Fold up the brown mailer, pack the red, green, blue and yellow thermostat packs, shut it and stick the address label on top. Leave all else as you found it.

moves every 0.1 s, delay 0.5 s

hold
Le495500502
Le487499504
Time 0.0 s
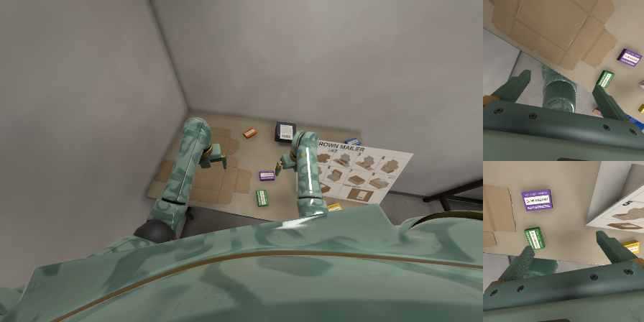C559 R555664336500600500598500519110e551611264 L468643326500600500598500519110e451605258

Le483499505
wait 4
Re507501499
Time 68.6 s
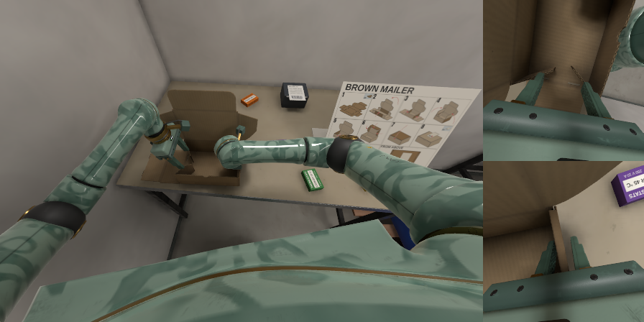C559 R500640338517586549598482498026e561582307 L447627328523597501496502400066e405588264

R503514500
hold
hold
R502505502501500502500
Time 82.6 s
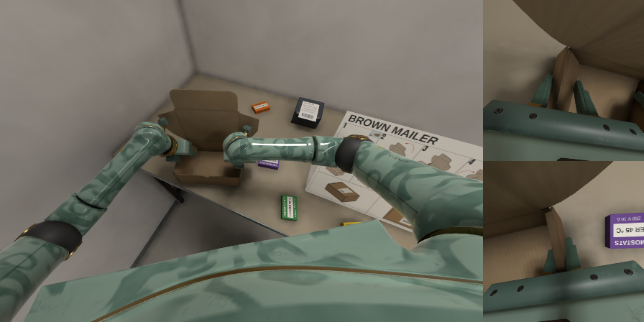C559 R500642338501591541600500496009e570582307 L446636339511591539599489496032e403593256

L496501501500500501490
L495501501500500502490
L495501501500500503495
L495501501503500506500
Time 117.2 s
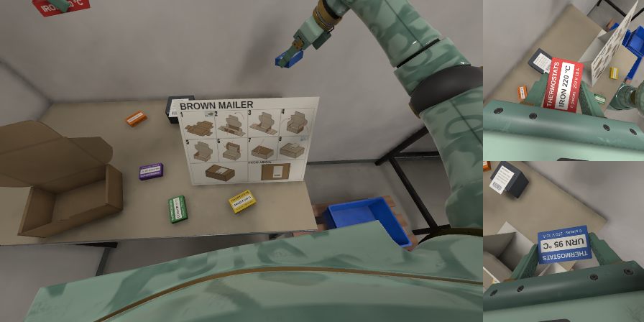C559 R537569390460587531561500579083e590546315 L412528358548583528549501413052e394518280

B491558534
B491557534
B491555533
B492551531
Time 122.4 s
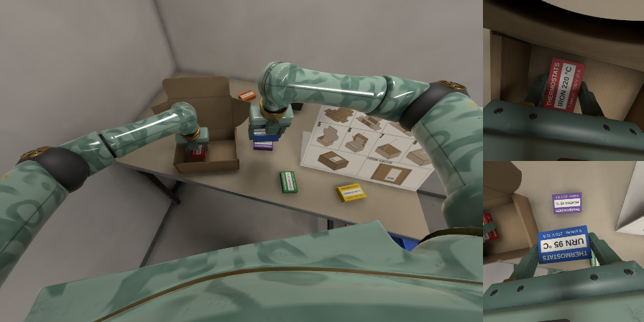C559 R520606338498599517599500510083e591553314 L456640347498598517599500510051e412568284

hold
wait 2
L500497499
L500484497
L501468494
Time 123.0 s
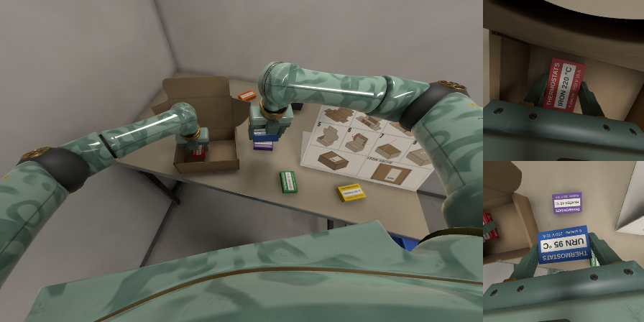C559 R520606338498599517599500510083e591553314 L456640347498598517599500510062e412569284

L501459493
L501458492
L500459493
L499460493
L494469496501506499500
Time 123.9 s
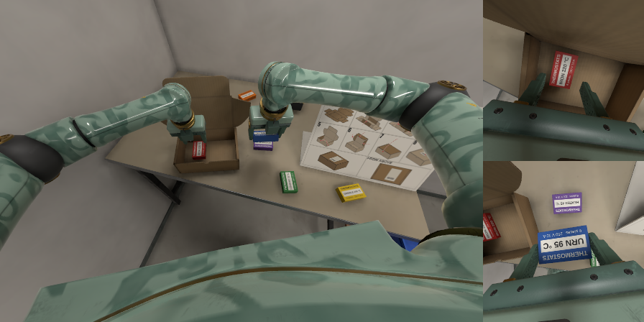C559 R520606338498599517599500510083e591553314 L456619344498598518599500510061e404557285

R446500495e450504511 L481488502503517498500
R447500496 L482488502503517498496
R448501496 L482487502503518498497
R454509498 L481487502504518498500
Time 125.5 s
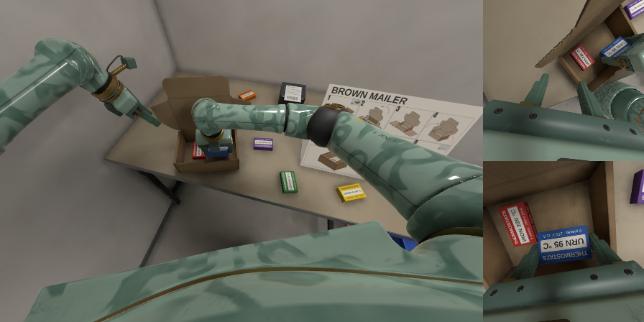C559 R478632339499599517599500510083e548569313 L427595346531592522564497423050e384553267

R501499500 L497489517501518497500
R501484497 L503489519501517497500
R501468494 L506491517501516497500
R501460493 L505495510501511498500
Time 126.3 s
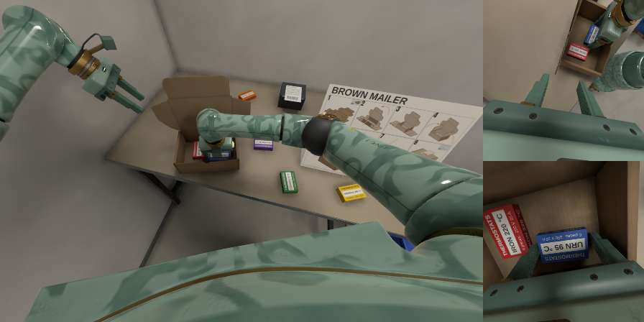C559 R478635339498598517599500510091e549569313 L421586355547588507517499401050e396548281

R540495484497501500500
R551506481496501500500
R553508480495501499497
R552508480495501499500
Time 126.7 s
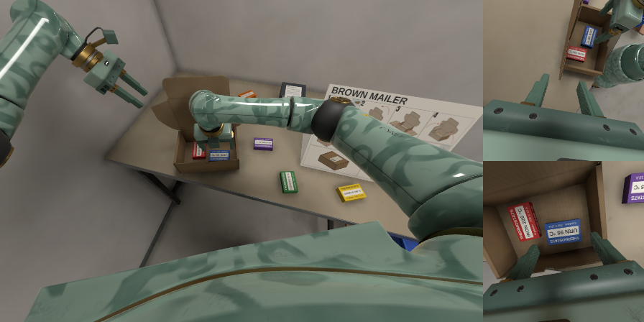C559 R478618336498598517599500510091e552560317 L422585357549587505510500400050e398547283

R552508480496502499497e550505486
R553509480496502499500
R553508481495501499500
R553508480495501499500 L500500499
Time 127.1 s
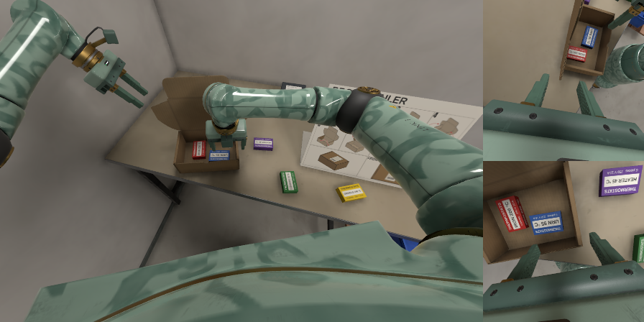C559 R492615331498599514600501509088e565559318 L422585357549587505510500401050e398547283

R552508480495501499496
R553508480496501499500
R550508481496501499500
R533505487497501499500
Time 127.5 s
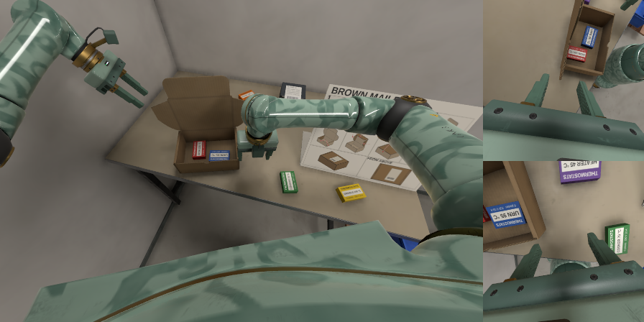C559 R514618323498600509600501507082e587561313 L422586357549587505510500401050e398547283

R513502495
hold
hold
hold
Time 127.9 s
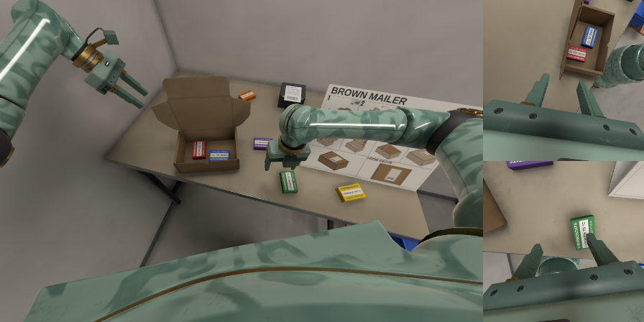C559 R539622315499600502600501506078e612559299 L422586357549587505510500401050e398547283

R500499499
L500499499
L500499499
hold
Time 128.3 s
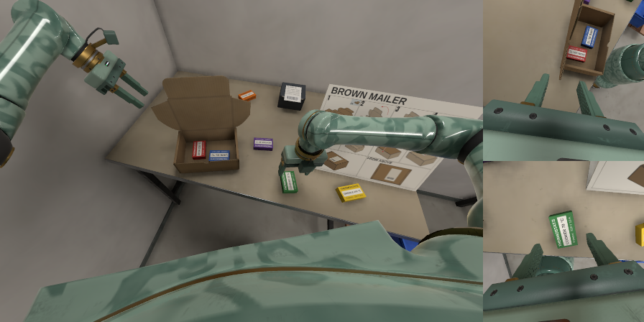C559 R545623313500600500600500505078e615558297 L422586357549587505510500401050e398547283

hold
R501518499
R502535498500501500500
R502537498
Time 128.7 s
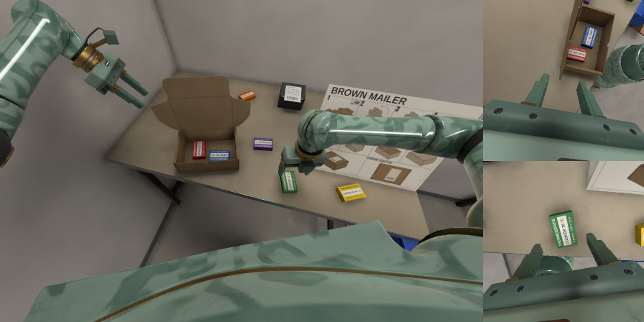C559 R545623313500600500600500505078e614558297 L422586357548587505510500401050e398547283

R501530498
R500524499
R500519499 L500499499
R501511500
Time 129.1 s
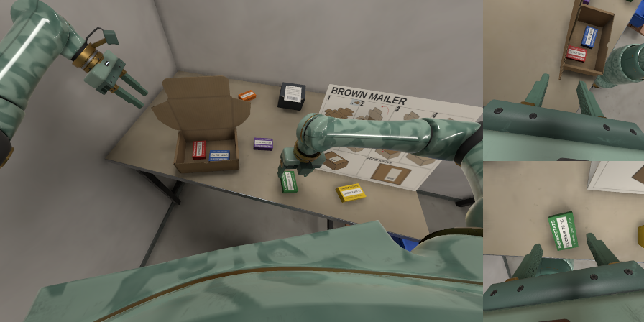C559 R545630313500600500600500505078e614562296 L422586357548587505510500401050e398547283

hold
hold
R500500499500500500497
hold
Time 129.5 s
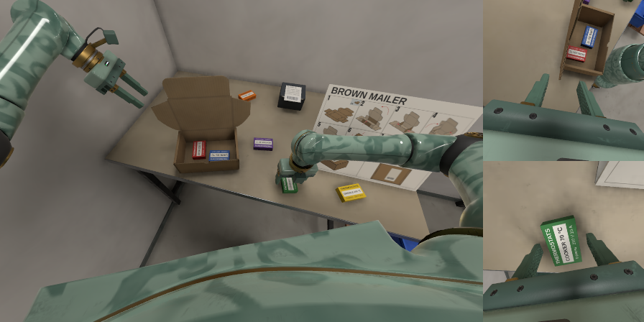C559 R545640312500600500600500504078e613566295 L422585357548587505510500401050e398547283

R500500499500500500497
R500499500
R500499500500500500497
hold
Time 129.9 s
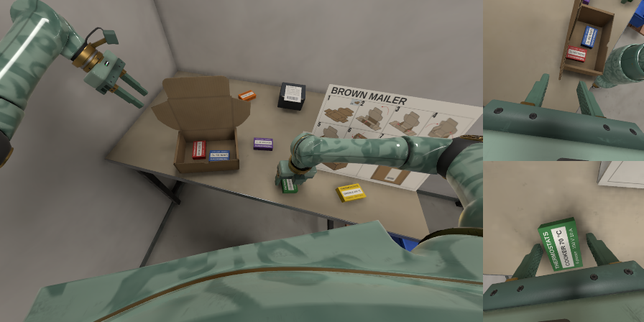C559 R545642312500600500600500504075e612567294 L422585357548587505510500401050e397547283

R500499499500500500497
hold
R500500500500500500497
hold
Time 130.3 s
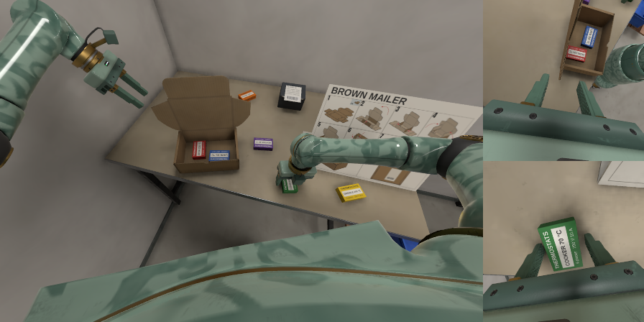C559 R545642312500600500600500504069e612568294 L422585357548587505510500401050e397547283

R500500500500500500497
hold
R500499499500500500497
hold
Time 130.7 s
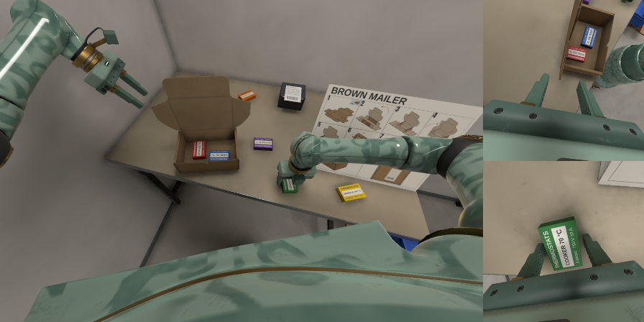C559 R545642312500600500600500504063e612567294 L422585357548587505510500401050e397547283

R500500500500500500497
R500500500
R500499499500500500497
R500499499
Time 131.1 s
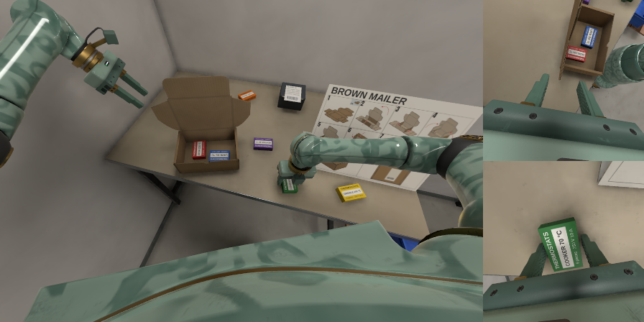C559 R545642312500600500600500504057e612567294 L422585357548587505510500401050e397547283

R500500500501500500497
R500500500
R500498499500500500497
R500489499500500500497
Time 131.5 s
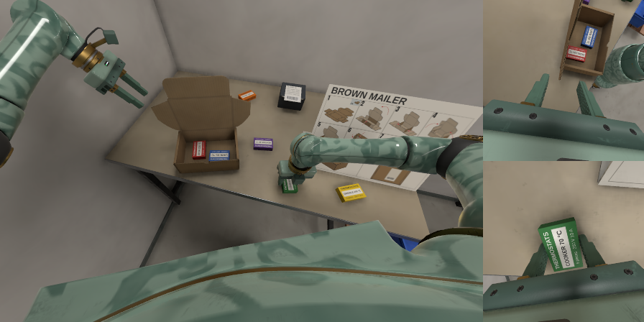C559 R545642312500600499600500504052e612567294 L422585357548587505510500401050e397547283

R500479500500500500497
R500470500
R501465500500500500497
R500463500
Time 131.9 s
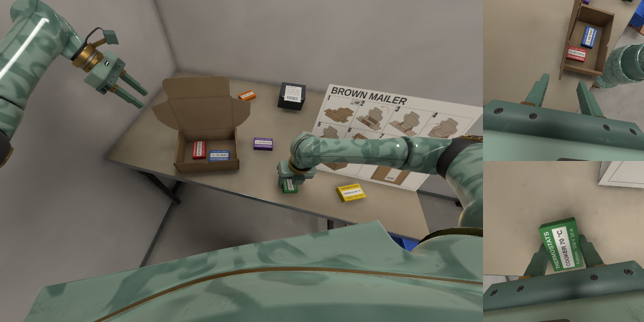C559 R545642312500600500600500504051e612567294 L422585357548587505510500401050e397547283

R500464500
R500477500
R500491499
R500499499
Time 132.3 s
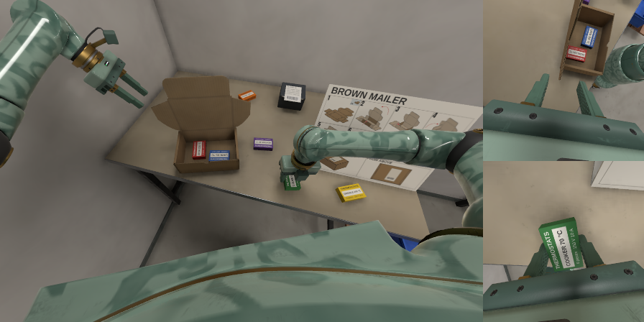C559 R545631312500600500600500504051e614562295 L422585357549587505510500401050e397547283

hold
R497498501
R482490508501500500500
R466482516502500500500
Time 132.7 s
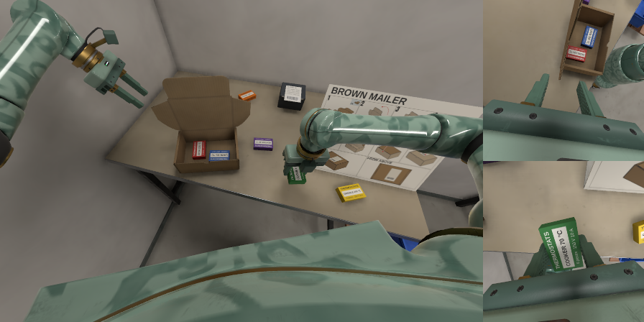C559 R545621312500600500600500504051e615557297 L422585357549587505510500401050e398547283

R457479520503499500500
R455481520503499501500
R454485519503499501500
R453489518503499500500
R452493517503499500500
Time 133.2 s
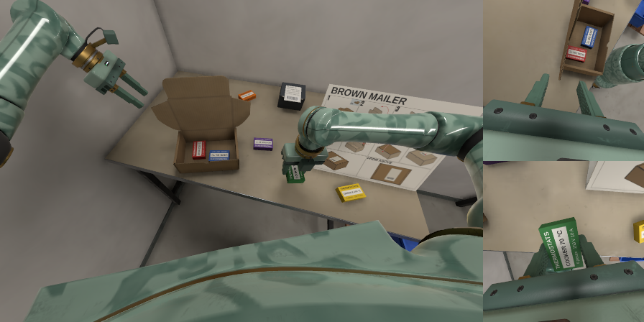C559 R540618315500600501600500504051e609557303 L422585357548587505510500401050e397547283

R451495517503499501500e453503515
R451498517503499501500
R451500516503499501500
R451500516503499501500
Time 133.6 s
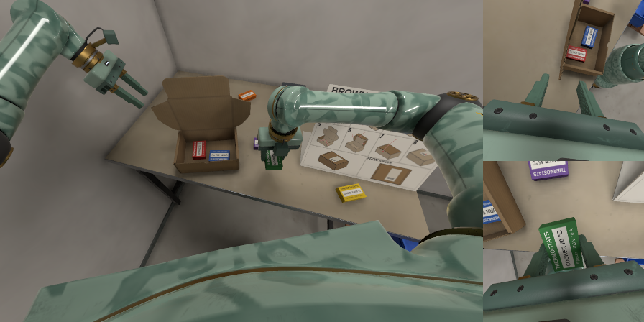C559 R523612322500600504600500505051e595556312 L422585357548587505510500401050e397547283

R451500515503499501500
R450500516504499501500
R450500516504499501500
R451500516503499501500
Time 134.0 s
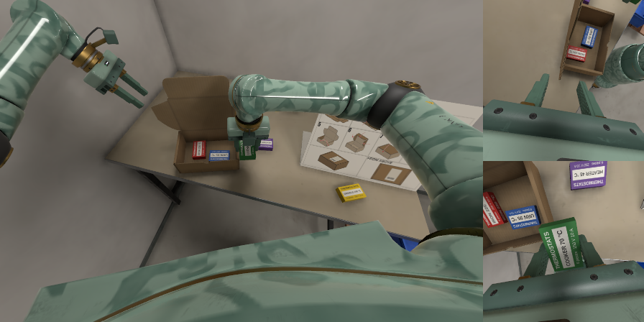C559 R502610329500600508600500507051e575556318 L422585357548587505510500401050e397547283

R452502516503499501500
R459511516503499501500
R468522514503499501500
R482532511
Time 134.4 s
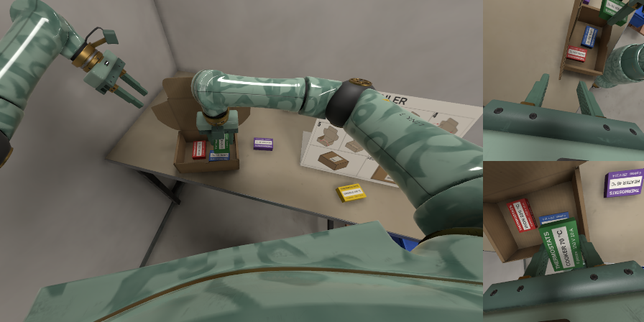C559 R481610335499599512600500508051e553555319 L422585357548587505510500401050e397547282

R494538508
R500537507
R501532506
R501526504
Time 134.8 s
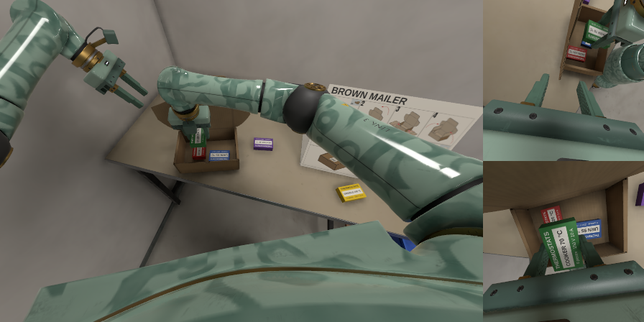C559 R459613343499599515600500509051e527556311 L422585357548587505510500401050e398547283

R501521503
R502511502
R501504501501500500510
hold
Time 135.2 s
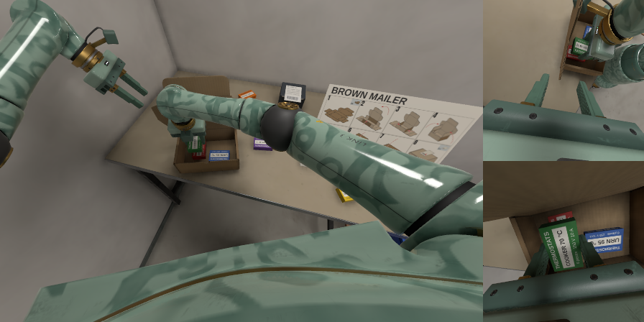C559 R456626346498599516600500510051e521560306 L422585357548587505510500401050e397547282

R501500500500500500500
hold
R500496499
R500479496
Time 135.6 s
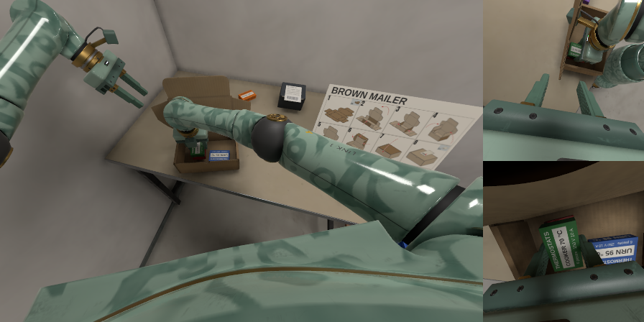C559 R456635347498599517599500510051e518563302 L422585357548587505510500401050e398547283

R501461494
R501451492
R504453491500500500503
R521471489498499499500e532491518
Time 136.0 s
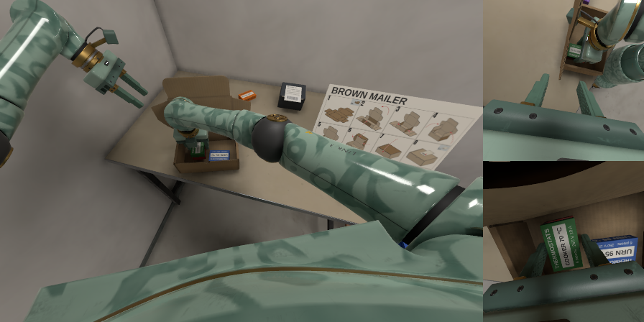C559 R456635347498599517599500510061e518563302 L422585357549587505510500401050e398547283

R541491487496499499504
R552502486496499499500
R553504485495499499503
R551503484495499499500
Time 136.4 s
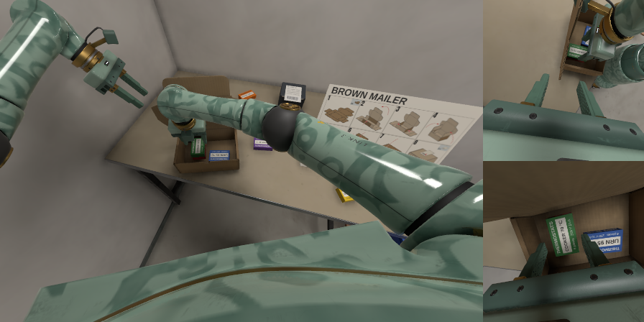C559 R456619345498598517599501510061e526558309 L422585357549587505510500401050e397547283

R551503484495499499504
R552504485495499499500
R553504485495499499504
R552504485495499499500
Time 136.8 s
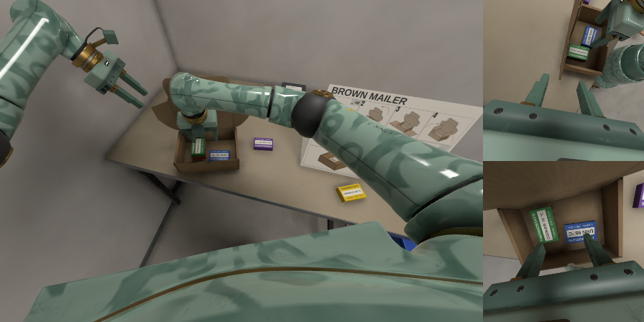C559 R470615340498599514599500511068e542559315 L422585357549587505510500401050e397547282

R552504484495499499503
R552504484496499498500
R552503485496499498504
R552503485495499499500
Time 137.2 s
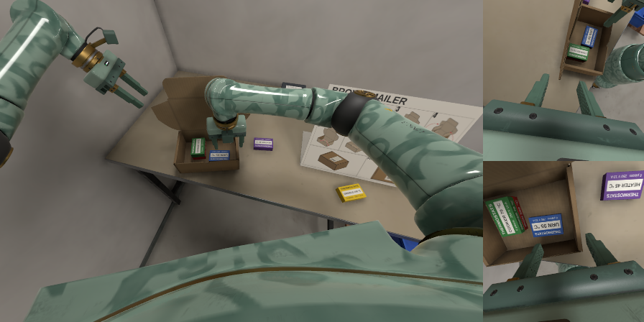C559 R495616334499600507599500513079e570561317 L422585357549587505510500401050e397547283

R552503485495499499503e545499476
R552504484495499499500
R552504484495498499504
R552503485496498499500
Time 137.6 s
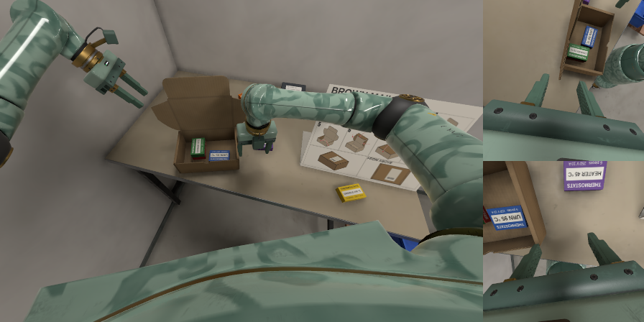C559 R514618329500600503599500515082e585561314 L422585357549587505510500401050e397547283

R552503485496499499504
R551503485496499499500
R551503486496499499503
R551503485496499499500
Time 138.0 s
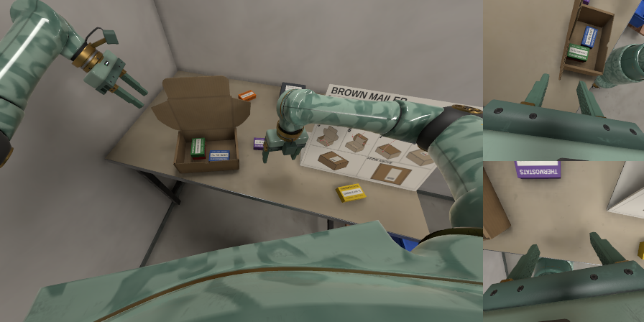C559 R538619322501600495599500516093e609559302 L422585357549587505510500401050e397547283

R551503485495499499504
R551502485496499499500
R551502485496499499504
R551503485496499499500
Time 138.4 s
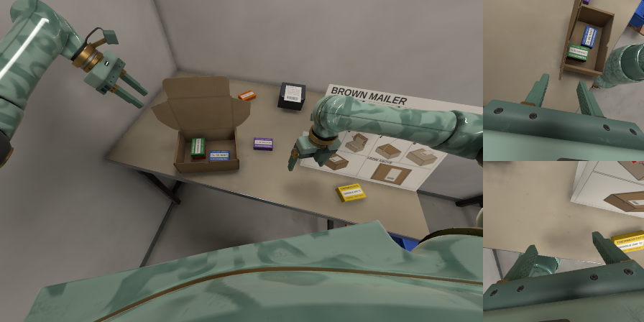C559 R560621317502599490598500519100e624553288 L422585357549587505510500401050e397547283

R547503486496499499500
R530501491
hold
hold
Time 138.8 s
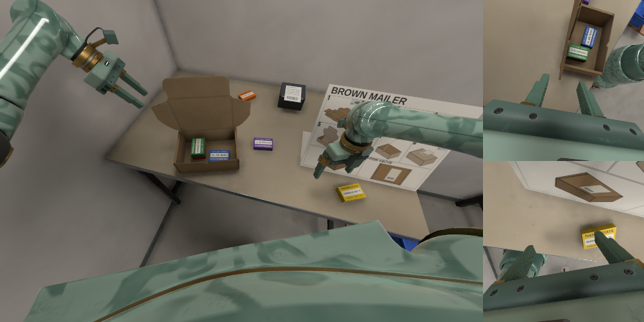C559 R579622312503599485598501520104e632547277 L422585357549587505510500401050e397547283

hold
R500500500
hold
R501509497
